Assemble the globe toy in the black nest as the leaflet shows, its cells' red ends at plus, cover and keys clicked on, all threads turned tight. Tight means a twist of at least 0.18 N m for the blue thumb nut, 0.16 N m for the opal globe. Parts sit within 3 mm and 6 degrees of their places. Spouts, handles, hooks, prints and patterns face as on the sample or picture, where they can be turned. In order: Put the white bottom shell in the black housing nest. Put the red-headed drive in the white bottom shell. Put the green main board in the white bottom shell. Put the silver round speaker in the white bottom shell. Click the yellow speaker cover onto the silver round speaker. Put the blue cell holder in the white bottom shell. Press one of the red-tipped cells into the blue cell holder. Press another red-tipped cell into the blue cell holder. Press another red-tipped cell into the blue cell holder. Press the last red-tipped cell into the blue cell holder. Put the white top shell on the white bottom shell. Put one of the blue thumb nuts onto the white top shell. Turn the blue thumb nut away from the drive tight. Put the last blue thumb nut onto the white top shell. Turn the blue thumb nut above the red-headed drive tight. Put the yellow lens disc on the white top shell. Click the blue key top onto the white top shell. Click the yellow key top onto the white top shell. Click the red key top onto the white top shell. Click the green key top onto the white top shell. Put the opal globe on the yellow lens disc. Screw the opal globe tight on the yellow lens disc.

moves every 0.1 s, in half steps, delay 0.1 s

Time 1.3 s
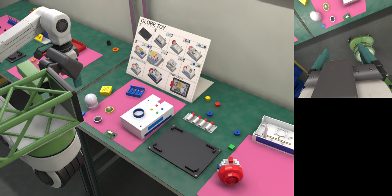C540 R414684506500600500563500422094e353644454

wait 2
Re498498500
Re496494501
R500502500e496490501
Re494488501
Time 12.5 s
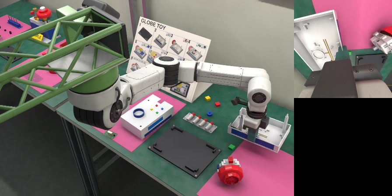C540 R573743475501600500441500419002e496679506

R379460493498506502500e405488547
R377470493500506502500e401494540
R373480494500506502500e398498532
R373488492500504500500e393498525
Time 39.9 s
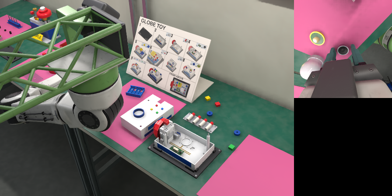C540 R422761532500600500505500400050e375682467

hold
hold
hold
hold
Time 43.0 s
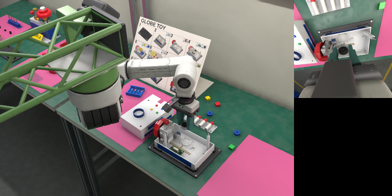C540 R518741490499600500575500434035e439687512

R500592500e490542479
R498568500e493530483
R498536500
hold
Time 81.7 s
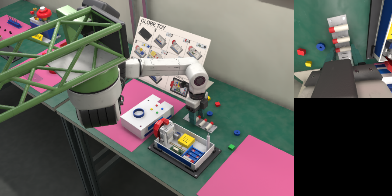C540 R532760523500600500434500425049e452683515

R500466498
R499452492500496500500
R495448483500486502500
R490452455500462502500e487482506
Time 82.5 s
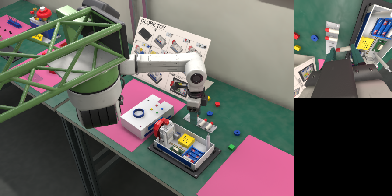C540 R528745504500600500482500402049e447681516

R480496400498416500500
R481500402500418500500
R481506404500418502500
R483516403498418500500
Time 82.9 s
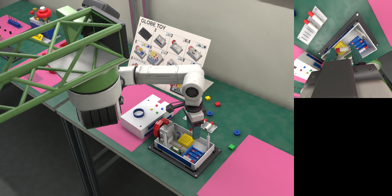C540 R525745486501600501533500406049e446689513

R484526409498424500500e512552474
R487534435500444500500e512522488
R493536463500468500500e507510493
R497524484498486500500
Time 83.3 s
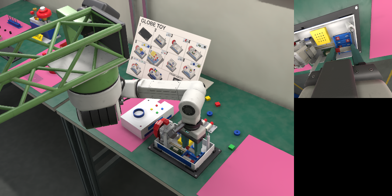C540 R522751470500600500572500431049e448699508

hold
hold
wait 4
R500502500
R500506500
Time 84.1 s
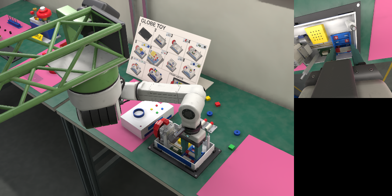C540 R521753469500600499575500433049e448700507

R500512500
R498514500
R498510500502500500500
hold
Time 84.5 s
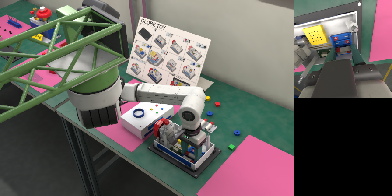C540 R521755469500600500575500433049e447701506

R500502500
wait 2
R500502500500500502510
R500502500500500502506
hold
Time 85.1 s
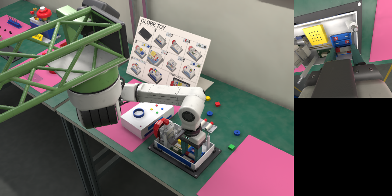C540 R521755469500600500575500433049e448701506

hold
hold
hold
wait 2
R500490500
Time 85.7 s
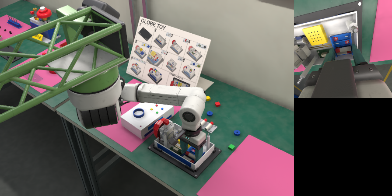C540 R521756469500600500575501433055e448701506

R500480500500500498477
R500484500
R500494500500500500500
hold
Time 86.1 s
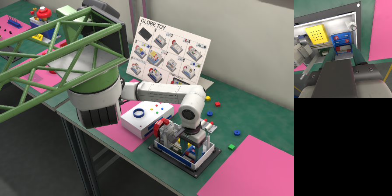C540 R521753469500600500574500433055e448700507

hold
hold
hold
hold
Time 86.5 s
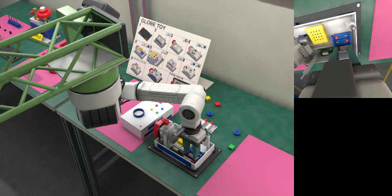C540 R521753469500600500574500433032e448700507

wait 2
R500512498
R500524498
R500528500
R500530502
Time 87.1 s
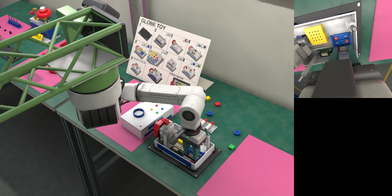C540 R521755468500600500575500433032e448701506

hold
R500522500
hold
hold
R500502500
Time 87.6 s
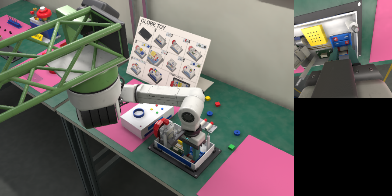C540 R521756468501600500574499433032e447702506

R498480502
R498454502500498502500e511478514
R497432509502492502530e513458526
R496432533500472500500e498440533
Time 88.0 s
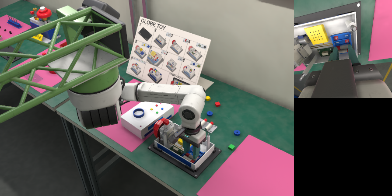C540 R521750469500600500575500434032e449697509

R493440564500450500500e477438530
R496458594500424500500e462462515
R505472609500406500500e465490500
R518488615500398500500e485508495
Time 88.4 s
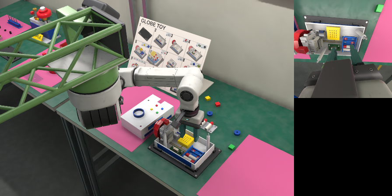C540 R521740481500600500593500462048e445689512

R532500610500398500500e507514495
R547516603500400500500e530518495
R557532596502406500500e546520494
R558554575502422500500e551528489
